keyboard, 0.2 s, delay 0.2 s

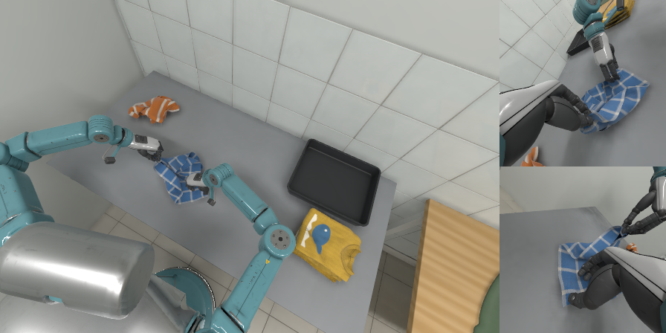R -144 885 359, 2 100 -1, -93 2 37, 38, tips 15 20 124, 21 73 125, 4 74 125. L -311 789 450, 0 100 0, -95 0 -31, 0, tips 17 -40 125, 21 -54 126, 2 -46 124. Base. Camera 1692, 6 88 47, 100 -7 0

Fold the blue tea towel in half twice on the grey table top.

R> w1
